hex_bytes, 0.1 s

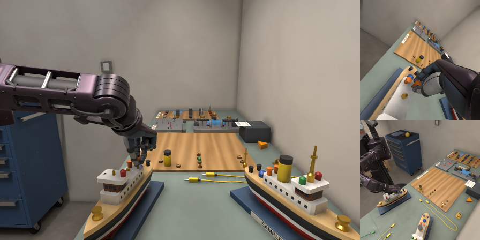R -105 226 474, 1 100 5, 29 -5 95, 3, tips 12 30 105, 21 47 106, 6 45 105, -9 35 50, -18 34 45. Base. Camera 357, 0 26 97, 100 1 0

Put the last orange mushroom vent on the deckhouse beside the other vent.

7F780780B800800800FFF800800800800800800800800800800800800800800800800800800
